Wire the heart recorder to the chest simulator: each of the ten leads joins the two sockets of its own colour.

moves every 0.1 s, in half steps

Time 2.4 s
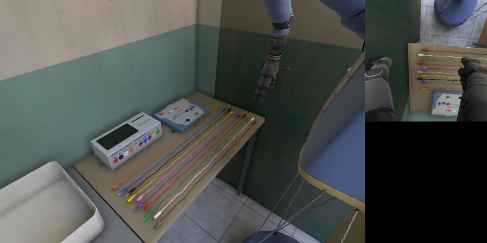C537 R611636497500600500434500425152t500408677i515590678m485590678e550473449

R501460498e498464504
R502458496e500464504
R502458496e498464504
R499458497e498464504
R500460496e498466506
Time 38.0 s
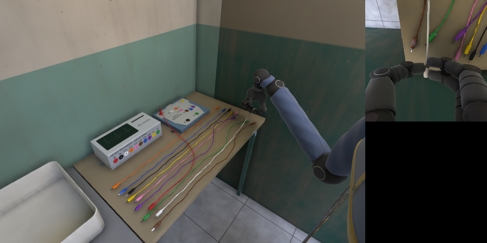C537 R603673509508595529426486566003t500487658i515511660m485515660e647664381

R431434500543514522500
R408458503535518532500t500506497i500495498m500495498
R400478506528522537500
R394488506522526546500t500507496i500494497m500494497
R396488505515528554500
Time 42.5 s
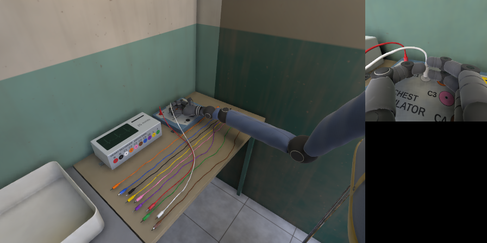C537 R479676528412512545546500589001t500488659i515509660m485514660e625656402

R504514495
R504518495
R502522494
R502524494
R502516496
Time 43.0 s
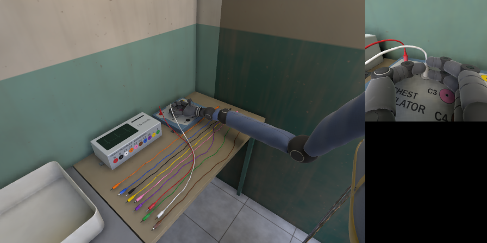C537 R479678528412512545546500589001t500488660i515509660m485514660e624656403

hold
hold
R504510495
R504504495t500522484i500483489
Rt500515488i500489492m500487492
R502502494t500503496i500500497m500496497
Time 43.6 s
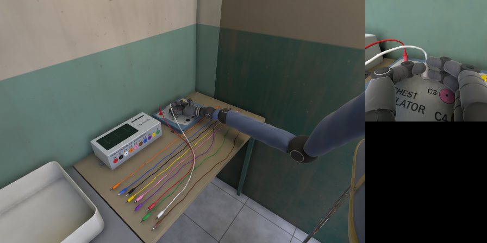C537 R479678528412512545546500589001t500488660i515509660m485514661e625656402

Rt500494499i500508500m500503500
Rt500492500i500509500m500504500
Rt500492500i500508501m500505500
Rt500497500i500504500
Ri500501500m500504500
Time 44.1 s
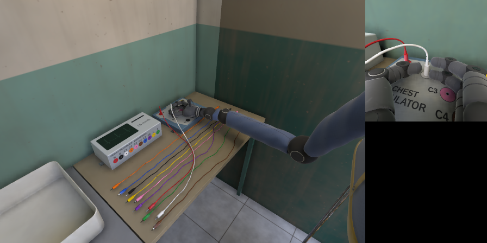C537 R479679527412513545546500589016t500480658i515519660m485518660e625656402

R505496498t500499500i500502500m500505500
R522484489
R538470481503500499500i500501500m500504500
R540450476519502486500m500500501
R537434478538504470500m500498500e560508496
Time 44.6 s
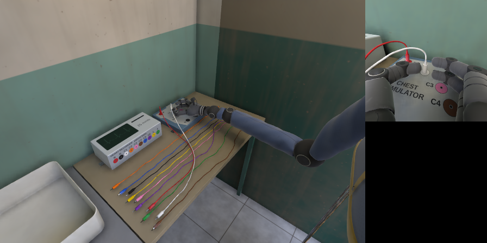C537 R485673524413514547546494588020t500479658i515520660m485523660e632659398

R537430483545506460500e563504509
R541438491542506457500
R549452501534508454500
R560466512526508452500
R565486516517508449500
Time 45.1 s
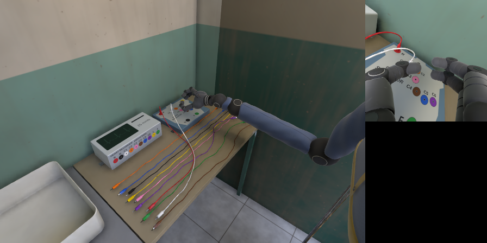C537 R498660524426531559538447575019t500479658i515520660m485521660e648658402

R566496523512510444500
R562502523505510441500
R561504525499508439500
R560506527495506438500
R560506529491502438500
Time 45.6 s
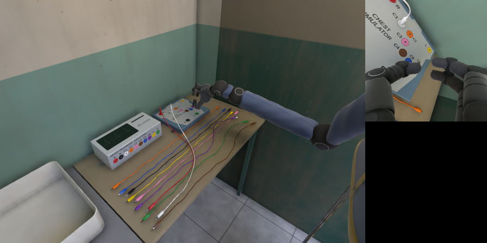C537 R517662531456561565509430571019t500479658i515520660m485521660e654651419

R561506530489498437500
R564506528488494439500
R562508528486488445500
R561510525483482447500
R564514524482474449500
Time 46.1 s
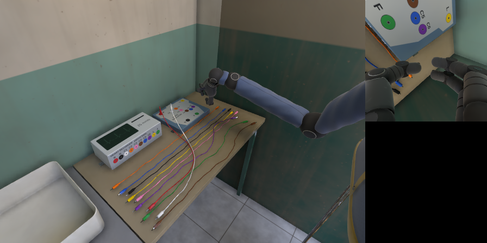C537 R535666538490583555467445577019t500479658i515520660m485521660e645645429

R562516523481468456500
R563518521481466462500
R560518518480466466500
R551518512479472472500
R540514508482478480500
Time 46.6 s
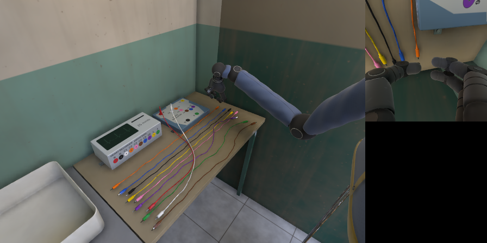C537 R553671544506592539431476568019t500479658i515520660m485521660e633645427

R521508502489488489500
hold
R501496498
hold
hold
hold
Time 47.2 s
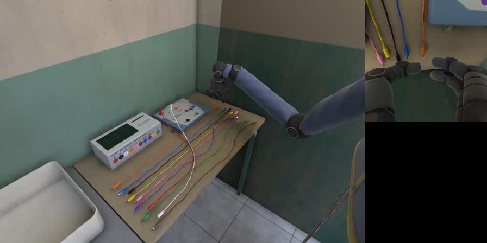C537 R556673544509593535426483565019t500479658i515520660m485521660e630645427

R497516497487500501500
R493536495471498501500
R488546493467498502500
R489546491468498500500
R493546491478498500500
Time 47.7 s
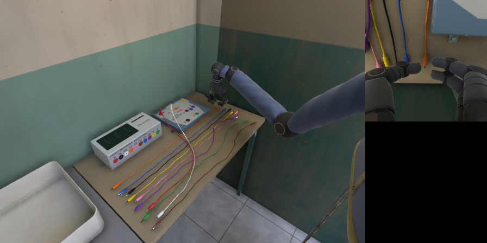C537 R554683543507599512425497566019t500479658i515520660m485521660e614641426

R495544491489498500500
R500536494
R502524496
R503512499
R502500501
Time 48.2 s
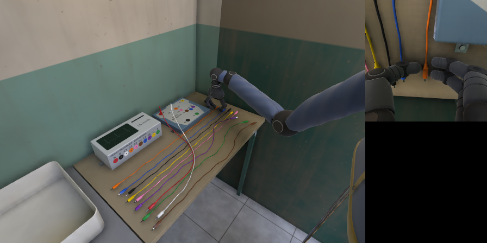C537 R553692543507599508425500566019t500479658i515519659m485521660e614640428

R503500499
R503502499i500501501
hold
Ri500502502
hold
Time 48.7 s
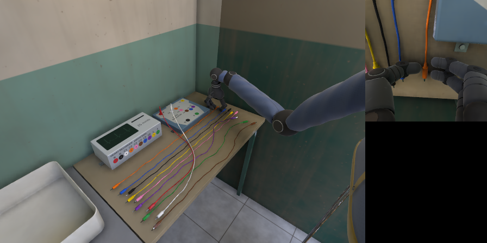C537 R553692543507599508425500566019t500479658i515519659m485521660e614640428

hold
Ri500502503
Ri500502502
R505498498500498500500t500502499i500500501m500498499
R505498498500496500500t500504498i500498500m500496499
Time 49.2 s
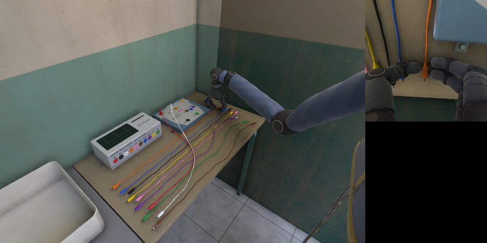C537 R554692543507599508424500565018t500479658i515519659m485520660e614640428

Rt500507497i500496499m500495498
Ri500495498m500495498
Rt500505499i500496499
Ri500497499m500497499
Rt500503500i500498500m500497500
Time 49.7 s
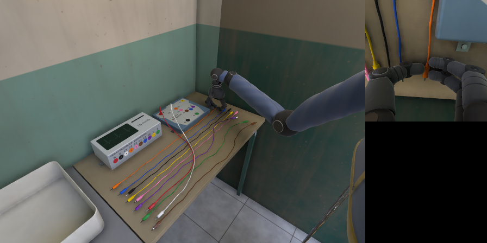C537 R554693543507599508424500565005t500486656i515514657m485515658e614641428

Rt500503499i500497500m500497500
R501496498i500497500m500496500
Rt500504499i500496500m500496499
hold
Rt500505498i500496499m500495498
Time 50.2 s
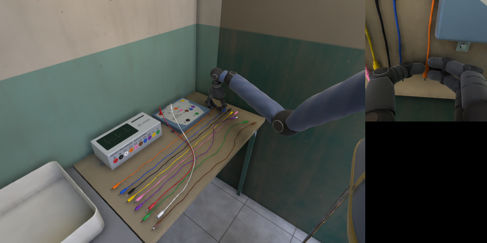C537 R554692543507599508424500565003t500487657i515512658m485514659e614640428

hold
hold
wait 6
R502484496t500507497i500495498m500494498
R502470496t500508496i500494498m500492497
R499452497505500498500t500509495i500493497
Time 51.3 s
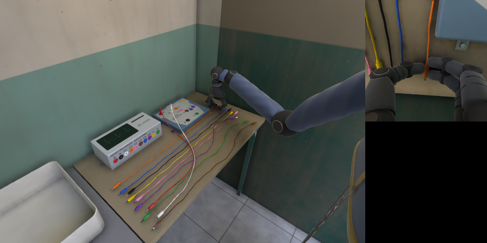C537 R554690543507599508424500565003t500487658i515512659m485514660e613640427

R499438497512504496500m500491496
R502432496525512497500t500510495
R500432494537518500500i500493497
R493434491540522508500
R485438489536526517500
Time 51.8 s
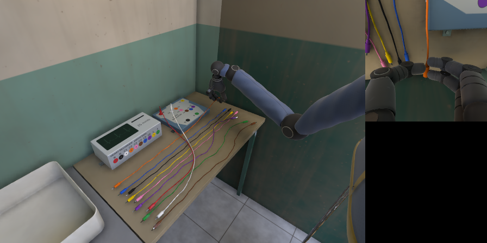C537 R553673543509595531432483572002t500488658i515511659m485514660e626645426

R471448486532526528500
R458456481530526536500
R451468478527526544500
R449476477524524551500e576502503
R447482476519522558500e578502500
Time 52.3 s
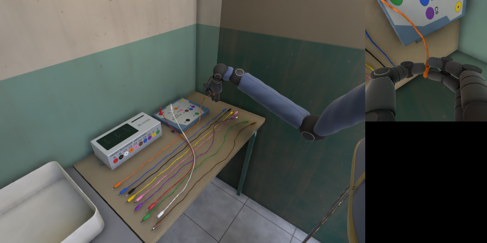C537 R541662539489582556465444575002t500488658i515511659m485514660e647647426

R446484478517518559500e572504493
R445486477514516562500e557510478
R445486477510514565500
R445486477508510566500
R446488478505506562500
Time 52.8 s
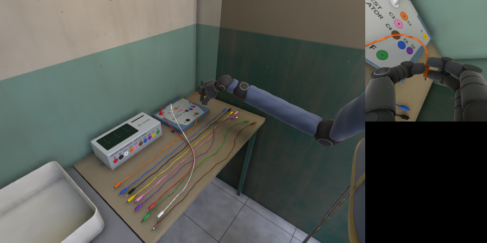C537 R525658533457560568513430570002t500488658i515511659m485514660e659651418

R444490479500502563500e478540422
R442494483494500562500e468534426
R441502485488496562500e458528435
R443512487483492558500e454520449
R447524493477490555500e455512468
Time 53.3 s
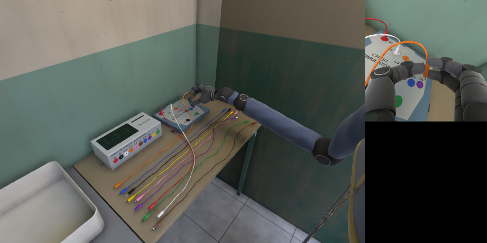C537 R508658529430534563546454576002t500488658i515511659m485514660e650659400

R451534499473488554500e454504485
R454542503468484552500
R456544508465484548500
R449542514474488532500
R442534519487492516500
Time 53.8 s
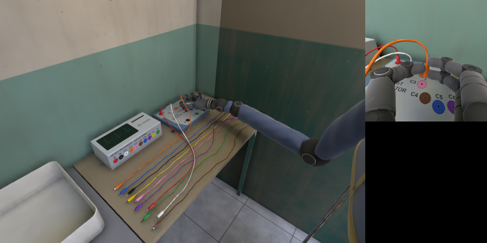C537 R494669531413514547547497588002t500488658i515511659m485514660e636658401

R447520519
R459512516
R480502507
R496498500
hold
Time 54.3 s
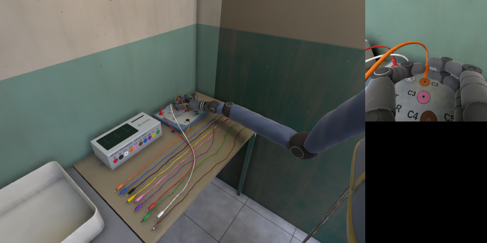C537 R485673536412512545546500589002t500488658i515511659m485514660e627655406

hold
Rt500511493i500491496m500489495
R497500497t500513492i500490495m500487494
R494502498503500499500i500489494m500487493
R495504496504500500500t500514491
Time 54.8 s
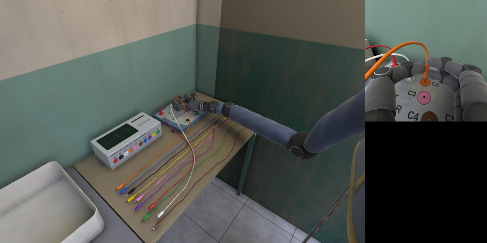C537 R484673536412513545546499589002t500488659i515511660m485513661e627655407

R499506497m500487493
R502508496
R502506496
R502506494
R504506495
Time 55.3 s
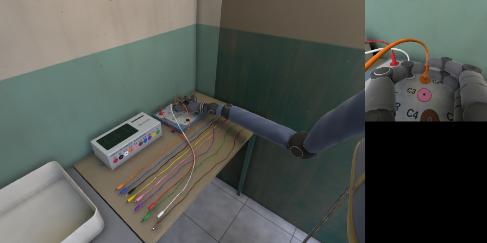C537 R484676536412512546546498589002t500488659i515511659m485514661e627655407

R504510495
R505512493
R505510493
R504514495
R504516495
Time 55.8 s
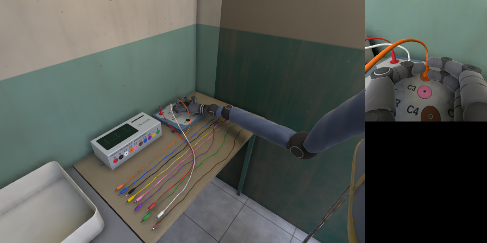C537 R485677535412511546546498589002t500488659i515511659m485514661e627655407

R504516495
R502512494
hold
hold
R504506495
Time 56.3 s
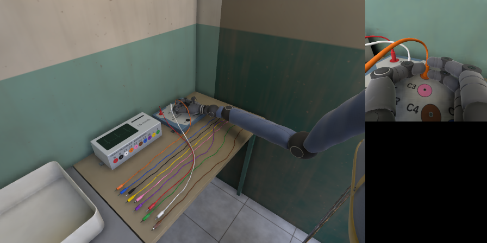C537 R485678535412511546546498589002t500488659i515511659m485514661e626655407

R504502495m500486492
Rt500509493i500493496m500490494
Rt500500497i500501499m500498497
Rt500494500i500507501m500504499
Rt500493500i500508501m500505499
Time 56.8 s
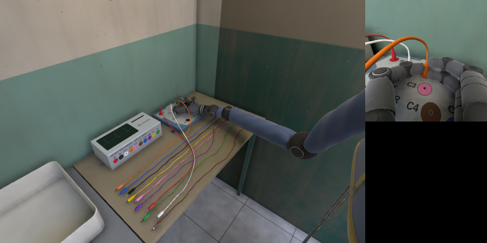C537 R485679535412512545546498589008t500484658i515514659m485515660e627655407

Rm500505500
Ri500502500m500505500
hold
R503496497t500498500i500502500m500505500
R522484489m500505501
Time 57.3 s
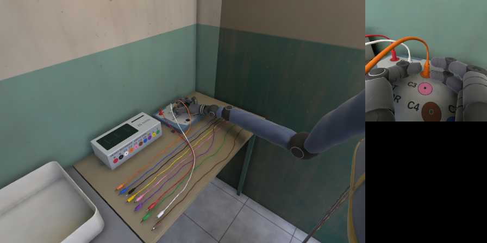C537 R486678535412512545546498589018t500479658i515519660m485520659e627655406

R539468479503500497500
R545446475519504484500m500500501
R541428478538508470500m500498500
R545426480545510458500e567508491
R554436483542512455500e567504500
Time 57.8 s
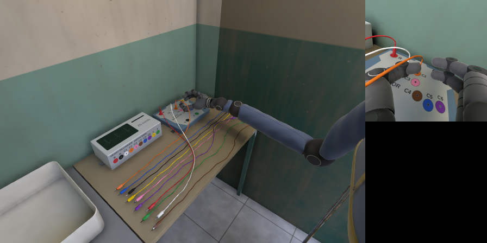C537 R498664529419521555546463581020t500478658i515520660m485521660e642659400

R565454488533514451500m500499500e564500502
R575474492526516448500
R580490496517516444500
R581502499507516442500
R578504500498514441500
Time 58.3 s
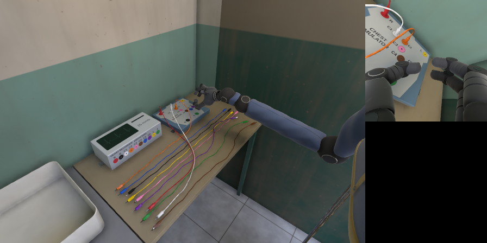C537 R520661528445546569527431567019t500478658i515520660m485520660e657658403

R580506500490512440500e523470570
R578506504486508440500e515466575
R579506507485504442500
R580506505484498444500
R581506503483492447500
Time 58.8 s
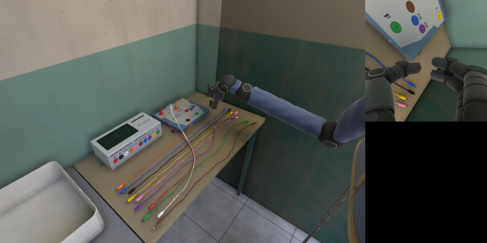C537 R542664529479575563492434575019t500478658i515520660m485520660e663650418

R581508503482484449500
R581510503483476452500
R582514501486470455500
R580518500487464458500
R578520500486462462500
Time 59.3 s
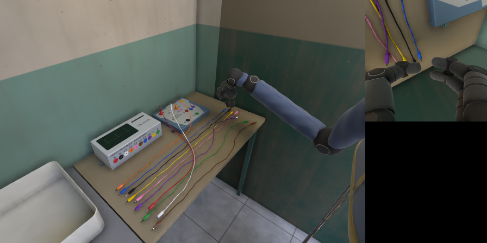C537 R565668529498587550448457574019t500478658i515520660m485520660e657654412

R572520497483462467500
R559518498485470474500
R546516497486478481500
R527508498491488490500
hold
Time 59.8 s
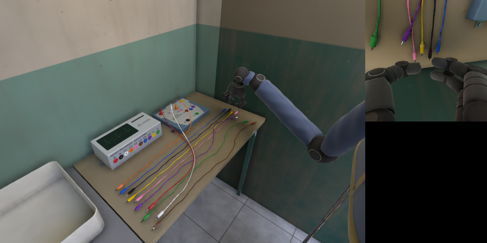C537 R577673528503592540427475564019t500478658i515520660m485520660e647658404

hold
hold
R494518498486500498500
R489538495470498499500
R483548493464496498500
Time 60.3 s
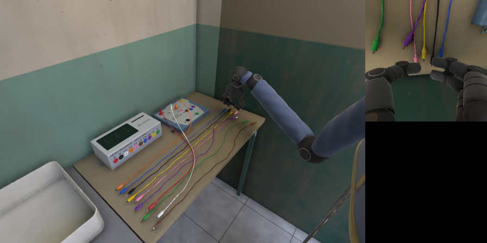C537 R576678528503596526426484566019t500478658i515520660m485520660e636657403

R485548494466496499500
R490548494477498499500
R494546493487500499500
R500538494
R502526496
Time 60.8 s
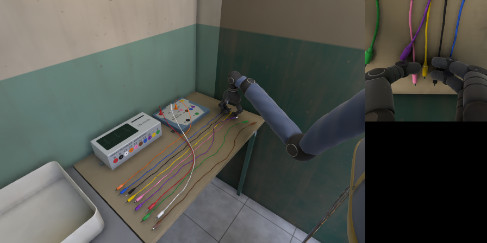C537 R574691527503599511425495566019t500478658i515520660m485520660e624655404

R502512496
hold
R499502497
hold
hold
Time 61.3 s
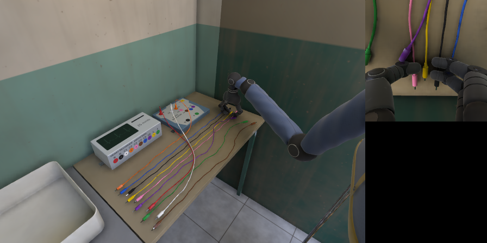C537 R574692527503599511425495566019t500478658i515520660m485519659e625655404

R501500498500498500500t500503501i500497500m500498501
R501498498t500501499i500499499m500499500
Rt500503499i500497499m500498500
R501498498499500502500t500506497i500495498m500496498
Rt500507497i500495498m500495498
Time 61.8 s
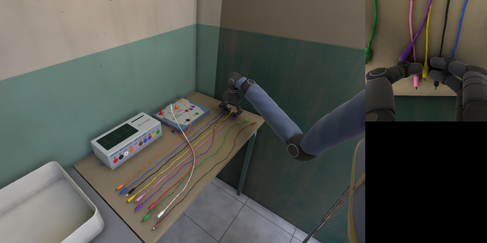C537 R574692527503599511425495566010t500483656i515516659m485516658e625655404

Rt500505498i500496499
Rt500503499i500497499m500497499
Rt500503500i500497500m500497500
Rm500496500
Rt500504499i500497500
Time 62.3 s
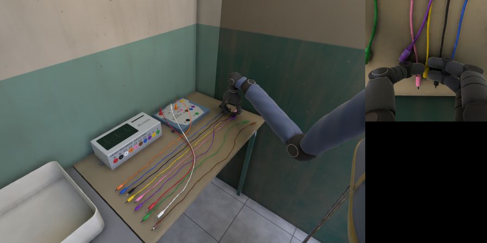C537 R574692527503599511425495566004t500486656i515512658m485514659e624655404

Rt500504499m500495499
Rt500505498i500497499m500494498
hold
hold
Ri500497499
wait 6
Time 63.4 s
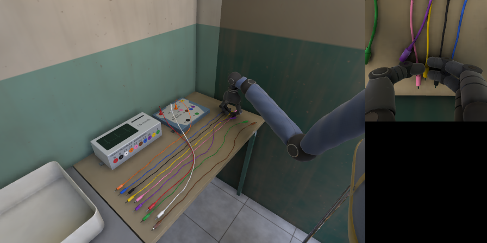C537 R574692527503599511425495566004t500486657i515511659m485514659e624655404

R499486497t500508496i500494497m500491496
R499470497t500509496
R501450498506500500500m500490496
R502436496513498501500t500509495i500493496
R502426494526498504500t500510495
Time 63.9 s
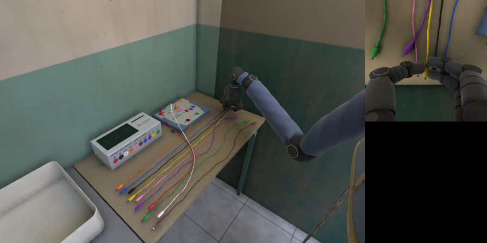C537 R574681527502598518424490565003t500487658i515511659m485514661e624656403

R500426496537500509500
R489428500541506515500
R474436505540514523500
R458450513538520533500
R449466518535522542500
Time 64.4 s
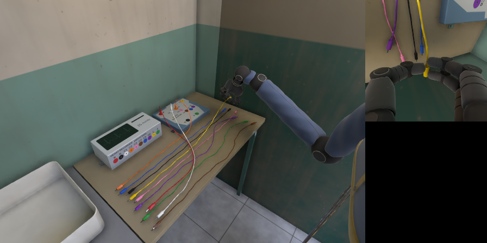C537 R567664529489584553438453563003t500487658i515511659m485514661e651658403

R442476519531522552500e627476539
R438484520528522559500e613472536
R435488521525518564500e570486507
R435488521523514566500
R435488521518512568500
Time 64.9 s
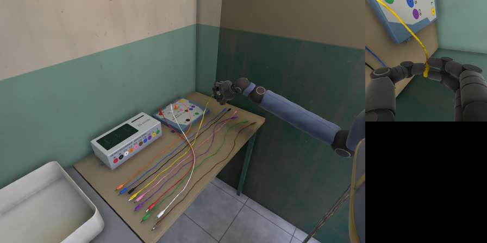C537 R549660537461556573486418555003t500487658i515511659m485514661e673654408

R435488521511508567500
R434490523503504566500e440528447
R436490525497502566500e436518465
R436492525489498563500
R434492525482494560500
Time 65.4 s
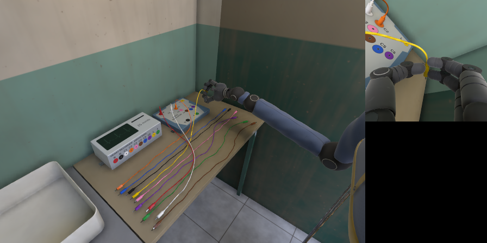C537 R530657544438528573535427558003t500487658i515511659m485514661e657660396

R433498526474492558500
R434508525469488554500
R438520524462486549500
R442532526457482547500
R444538525455480542500
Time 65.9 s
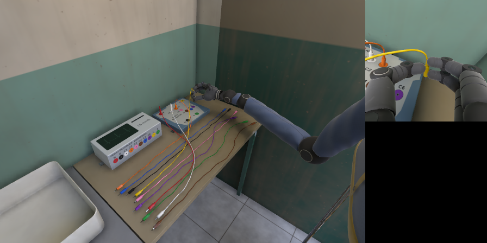C537 R513662552419515557552473581003t500487658i515511659m485514661e637658402

R449544524452480537500
R445540523463484526500
R440532525479490513500
R443522522
R456512519
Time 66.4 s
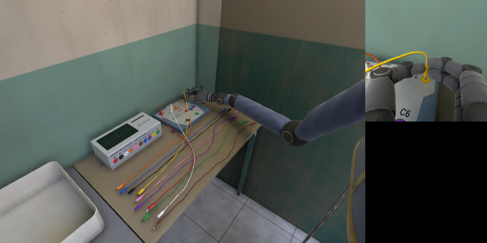C537 R498672559412512545546500589003t500487658i515511659m485514661e623648419

R475502509
hold
R502496496
hold
Rt500511493i500491496m500488494
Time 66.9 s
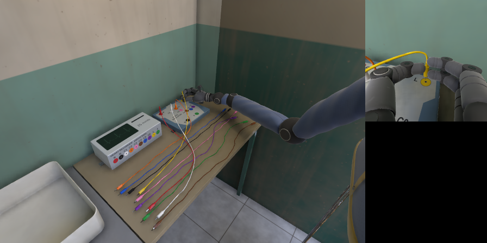C537 R496672560412513546546500589003t500487658i515511659m485514661e620646421

R499498497499500497500t500513492i500490495m500486493
R501502498498500495500i500489494
R503504499497500497500t500514491
R501506498m500485492
R501506498
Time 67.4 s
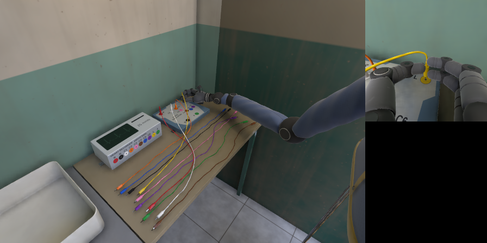C537 R496674560412515545546500589002t500487658i515511660m485514661e620646422

R502506496
R502508496
R500510496
R500512496
R500512496
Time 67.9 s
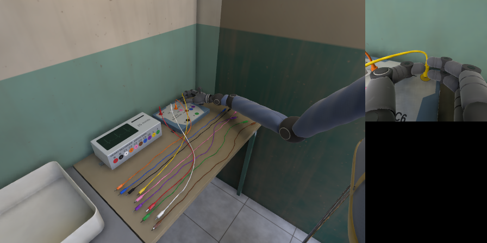C537 R496676560412515545546500589002t500487658i515510660m485514661e620645422

R502512496
R500516496
R500518496
R502520496
hold
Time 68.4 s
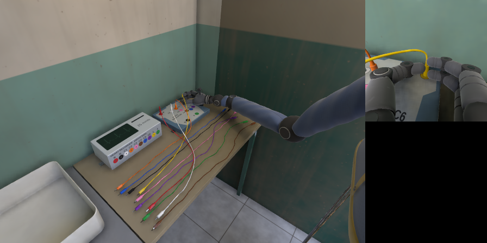C537 R496678560412515545546500589002t500487659i515510660m485514661e620645423

hold
R502508496
R502502496
Rt500510494i500494496m500490494
Rt500501498i500502499m500498497
